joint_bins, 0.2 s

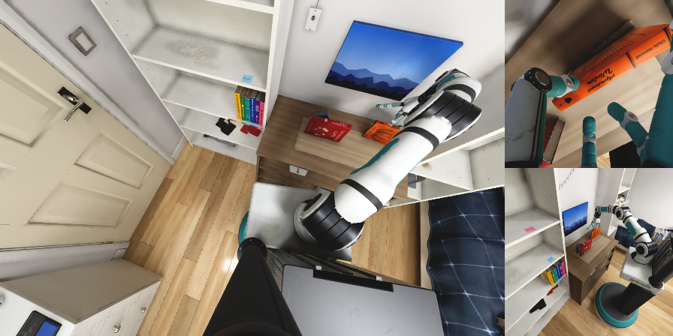R joints 38 64 50 2 62 156, 645 -452 189, 7 -2 -100, -96 26 -7, 50, tips 0 -32 146, 113 -37 129, 19 27 147, -19 27 146, -113 -36 129. Torso joints 745. Base. Camera -2 193 905, 36 6 -93, 16 -99 0

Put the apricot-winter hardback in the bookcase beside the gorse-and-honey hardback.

129 137 125 128 123 129 69 128 132 128 128 128 128 126 125 128 129 125 128 128 128 128 128 128 128 128
